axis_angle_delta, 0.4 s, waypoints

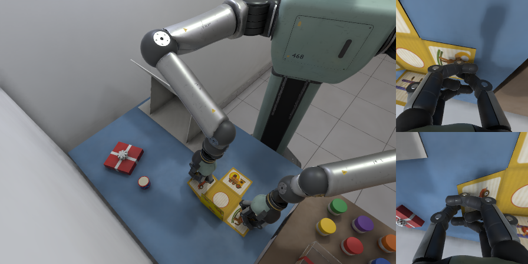R 486 -294 42, 7 -28 -96, 42 88 -23, 0, tips 0 -3 146, 23 -16 122, 0 11 108, -23 -15 123. L 587 -67 16, 26 -33 -91, 46 87 -18, 0, tips 0 -4 142, 23 15 123, 0 -11 108, -23 15 123. Base. Camera 832 -144 826, -55 -22 -81, -33 94 -3

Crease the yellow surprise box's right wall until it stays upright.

right position: 1.6 3.7 3.5; rotation: 0.98 -0.17 0.14 11.8; thumb: 0.0 0.3 -0.2; index: 0.0 0.2 0.3; middle: 0.0 0.0 0.1; ring: 0.0 0.0 0.0
left position: -0.2 0.0 -0.4; rotation: 0.33 0.94 0.12 0.3; thumb: 0.0 0.4 0.3; index: 0.0 0.0 0.0; middle: 0.0 0.0 -0.1; ring: 0.0 0.0 0.0
base: 0.0 0.0 0.0
